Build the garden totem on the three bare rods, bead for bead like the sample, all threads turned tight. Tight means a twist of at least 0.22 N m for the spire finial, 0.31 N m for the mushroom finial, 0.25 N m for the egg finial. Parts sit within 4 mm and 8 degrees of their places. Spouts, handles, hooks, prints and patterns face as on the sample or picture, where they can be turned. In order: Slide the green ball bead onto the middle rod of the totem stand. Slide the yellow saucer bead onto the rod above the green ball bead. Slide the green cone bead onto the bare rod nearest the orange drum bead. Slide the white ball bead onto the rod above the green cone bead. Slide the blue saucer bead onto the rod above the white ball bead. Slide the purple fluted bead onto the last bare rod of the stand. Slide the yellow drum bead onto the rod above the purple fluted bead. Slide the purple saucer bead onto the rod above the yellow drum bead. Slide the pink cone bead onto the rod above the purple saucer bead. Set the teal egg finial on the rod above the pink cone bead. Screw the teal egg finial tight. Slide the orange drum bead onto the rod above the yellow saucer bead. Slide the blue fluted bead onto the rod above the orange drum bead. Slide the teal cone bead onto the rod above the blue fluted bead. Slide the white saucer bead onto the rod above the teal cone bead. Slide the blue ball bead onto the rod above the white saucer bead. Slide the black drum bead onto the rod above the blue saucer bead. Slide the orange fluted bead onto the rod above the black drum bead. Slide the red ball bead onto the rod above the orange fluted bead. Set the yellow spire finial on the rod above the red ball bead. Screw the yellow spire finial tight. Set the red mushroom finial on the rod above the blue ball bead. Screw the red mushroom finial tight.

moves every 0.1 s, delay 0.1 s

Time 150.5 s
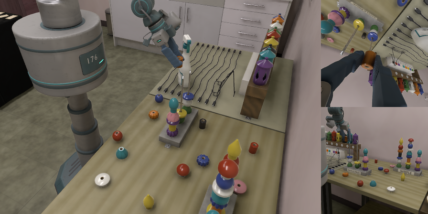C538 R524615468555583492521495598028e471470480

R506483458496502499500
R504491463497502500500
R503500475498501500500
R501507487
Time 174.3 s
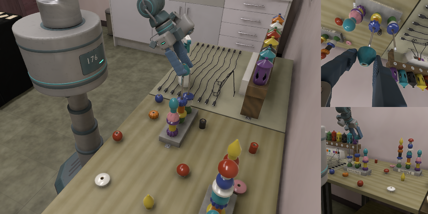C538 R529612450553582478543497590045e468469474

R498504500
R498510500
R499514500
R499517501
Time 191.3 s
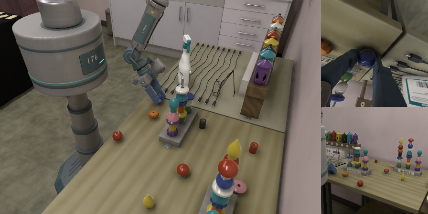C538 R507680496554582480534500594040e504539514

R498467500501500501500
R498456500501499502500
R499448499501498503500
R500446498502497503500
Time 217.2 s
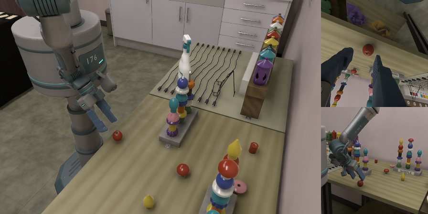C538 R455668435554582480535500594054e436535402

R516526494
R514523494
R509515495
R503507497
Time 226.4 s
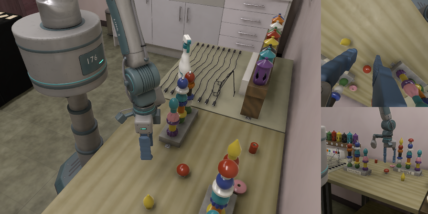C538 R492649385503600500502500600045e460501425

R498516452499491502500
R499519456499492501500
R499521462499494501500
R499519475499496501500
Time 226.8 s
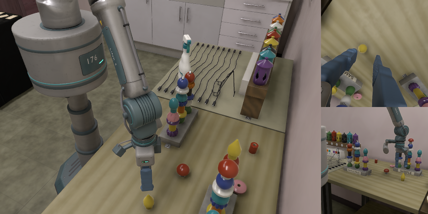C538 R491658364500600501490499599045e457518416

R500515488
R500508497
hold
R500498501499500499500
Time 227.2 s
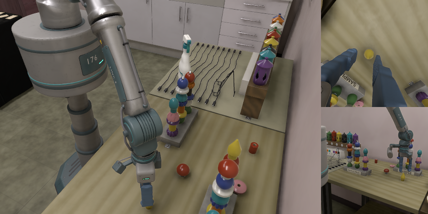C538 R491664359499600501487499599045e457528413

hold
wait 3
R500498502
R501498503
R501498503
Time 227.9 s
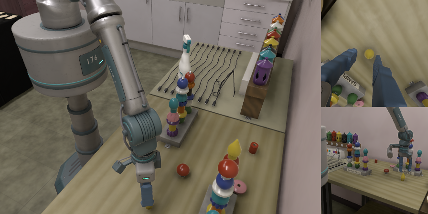C538 R491664359500600500487500599045e456528413

hold
hold
R501507502
R502516502
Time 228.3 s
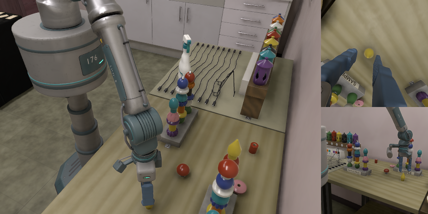C538 R491663359500600500487500599045e457528413

R502527502
R502531501
R500528501
R500519499
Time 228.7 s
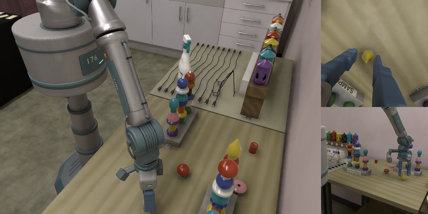C538 R493674359500600501487499599045e458538412

R500508499
hold
R499498501
R499498501499500500460
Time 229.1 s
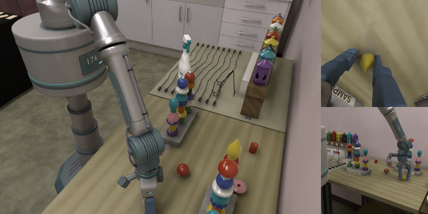C538 R493680359500600500487500599045e458544412

R499498501500500500460
R500498501500500500460
R500499501500500500460
hold
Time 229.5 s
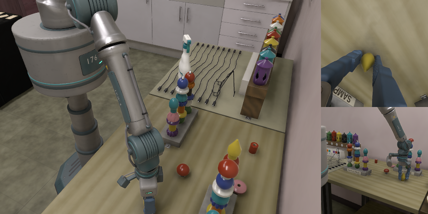C538 R493680358500600500487500599032e458544412

hold
hold
hold
R499490502
R499480502500499500500
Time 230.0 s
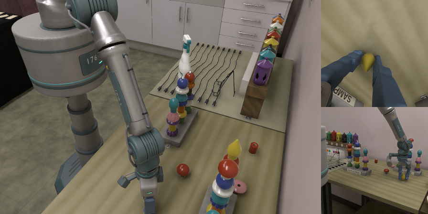C538 R493680359500600500487500599031e458544412

R501465502499497500500
R501455506500494500500
R504448513500489500500
R506448521501486501500
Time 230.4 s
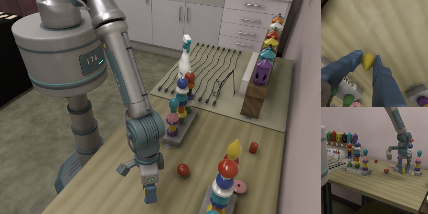C538 R493664360500600500481501598031e458531413

R509453530502484502500
R511459536503482502500
R512467540503481501500
R512473541503481501500
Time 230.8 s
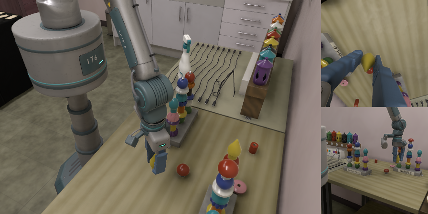C538 R498646373499600501457498590031e460511420

R512477541502481501500
R512478541502481501500
R512479540502481501500
R511480539502481501500
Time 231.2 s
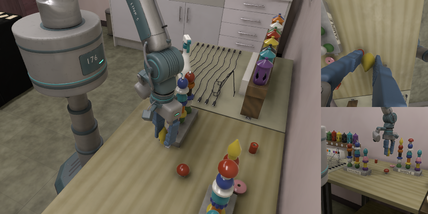C538 R503636390497600503433495574031e464498430

R511480538502481501500
R511480537502481500500
R511480537501481500500
R511480537501481500500
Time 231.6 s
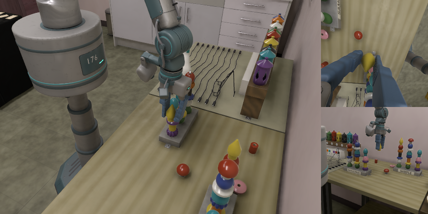C538 R508628406495600504415493552031e467489440

R511480537501481499500
R511480536501481499500
R511480536501481499500
R511481536501481499500
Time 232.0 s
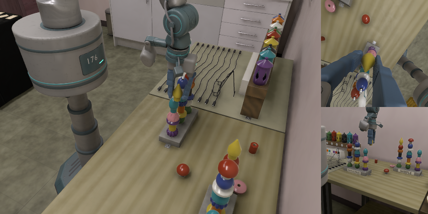C538 R514620421495600503403494525031e469481451

R511481537500481499500
R512480537500481498500
R512479537500481498500
R511480538500481498500
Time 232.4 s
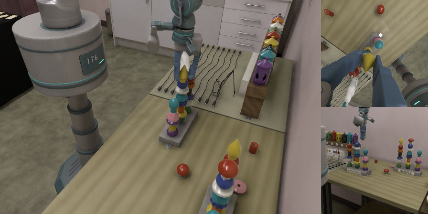C538 R519612437496600501400496496031e469474462

R512480539500482498500
R513481539500482498500
R512484538500483498500
R511489535500485498500
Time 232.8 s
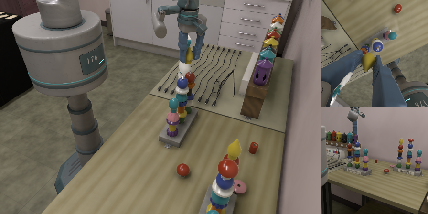C538 R525604454499600500405499469031e467468474

R508498526500490499500
R504506515501495500500
R501506506
hold
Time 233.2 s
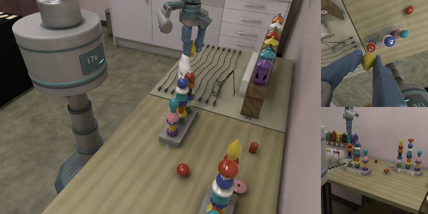C538 R528605464499600500410499457031e469467480

R498498500500500499500
hold
hold
hold
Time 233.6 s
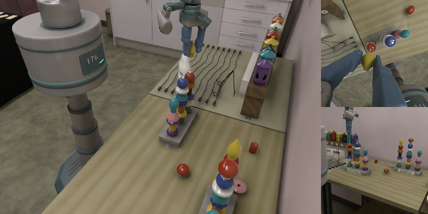C538 R528605464500600500410500457031e469467480

hold
R498499499
R497499498
hold
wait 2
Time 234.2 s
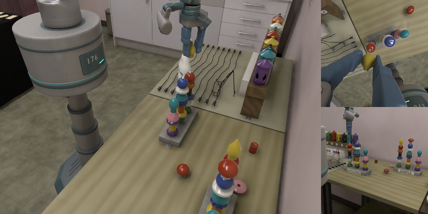C538 R528605463500600500410500457031e469467480

R500505500
R500513499
R501522498
R501527498
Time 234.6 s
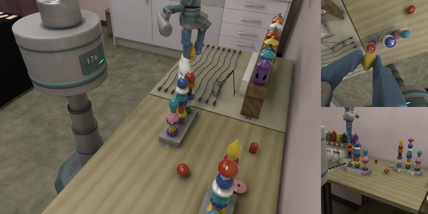C538 R528608463500600500410500457031e471469479

R500524499
R499517500
R498511500
R498509500
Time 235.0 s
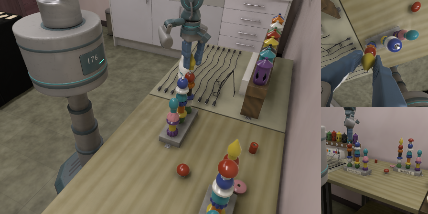C538 R529618463500600500410500457031e476475477

R499506500
R499508500
R499509500
hold
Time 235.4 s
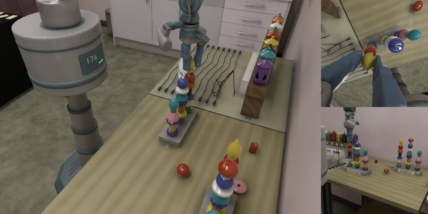C538 R529620463501600500410501457031e477477477

R498508499
hold
hold
R497500501500512500500
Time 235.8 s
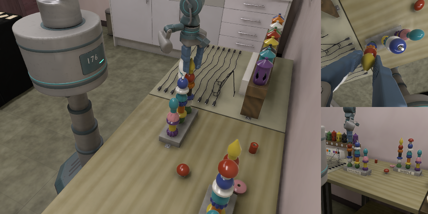C538 R529622463500600500410500456031e479478477

R497500503500526500500
R497500505500539500500
R498500507500548500500
R499500508500552500500
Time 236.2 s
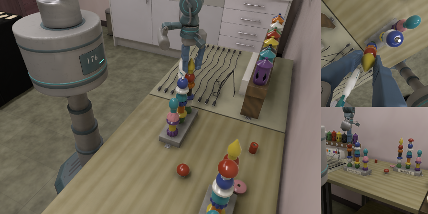C538 R529622464500600500401500489031e479478478

R500500508501553500500
R502500508501553500500
R503500507501553500500
R504500507501553499500
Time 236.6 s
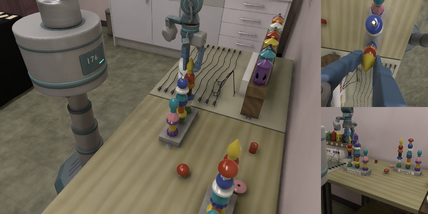C538 R530622467500600499422500563031e479478480

R505500506501553499500
R506500504501553499500
R507500503501553499500
R507500502500553499500
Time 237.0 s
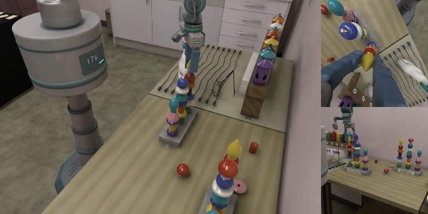C538 R532622469499600499490500599031e480479481

R507500500500553499500
R507500499500553499500
R507500497500553499500
R506500496500553499500
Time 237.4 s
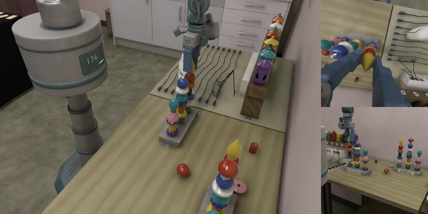C538 R535622468499600500563501577031e481480480

R505500495500553499500
R504500494500553499500
R503500494499553499500
R501500493499554499500
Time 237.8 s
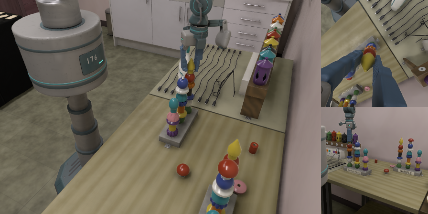C538 R537622465499600501600501510031e482482478

R500500493499554499500
R498500494499553499500
R497500494499553500500
R496500495499554500500
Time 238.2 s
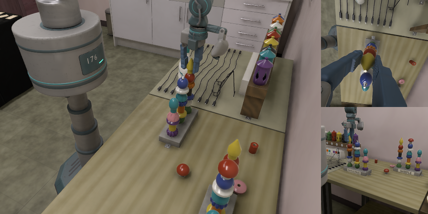C538 R536622462500600500577500436031e481481477

R495500496499552500500
R495500497499545500500
R496500498499535500510
R498500499499520500509
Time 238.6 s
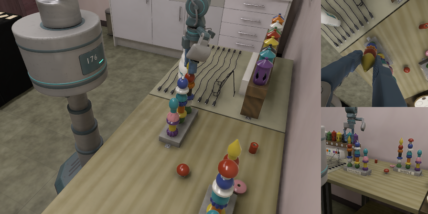C538 R533622461500600500514501401031e480481476

hold
R498498500500501500500
hold
hold
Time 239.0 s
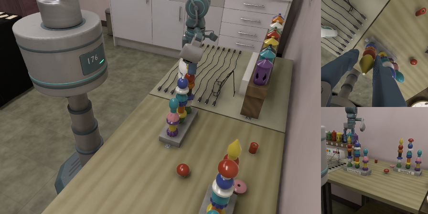C538 R533623460500600500496500400041e480480475

hold
hold
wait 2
R501499499500488500500
R503499499500474500500
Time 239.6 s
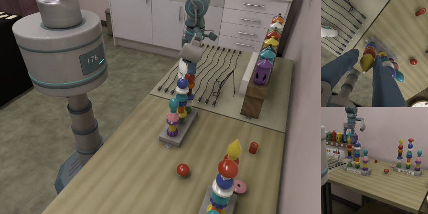C538 R533622460500600500496500400041e480480475

R505499501500460500500
R507499503500450500500
R507499505500446499500
R505498507500446499500
